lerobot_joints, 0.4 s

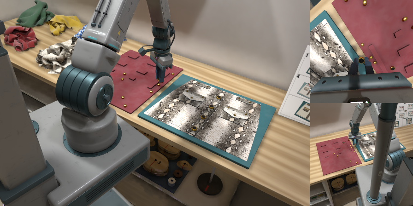R joints -17 40 3 110 -3 30 38, 514 158 81, 0 1 -100, 28 96 1, 19. Torso joints 523. Base. Camera -211 -485 712, 58 53 -62, 70 -72 4
{"j1.pos": -16.6, "j2.pos": 40.1, "j3.pos": 3.1, "j4.pos": 110.1, "j5.pos": -3.3, "j6.pos": 29.7, "j7.pos": 38.3, "grip.pos": 17, "t1.pos": 522.7, "forward.pos": 0.0, "left.pos": 0.0, "turn_left.pos": 0.0}

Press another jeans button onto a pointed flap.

{"j1.pos": -2.9, "j2.pos": 41.9, "j3.pos": 8.0, "j4.pos": 107.0, "j5.pos": -9.7, "j6.pos": 31.8, "j7.pos": 15.7, "grip.pos": 0, "t1.pos": 522.7, "forward.pos": -0.1, "left.pos": 0.0, "turn_left.pos": 0.0}
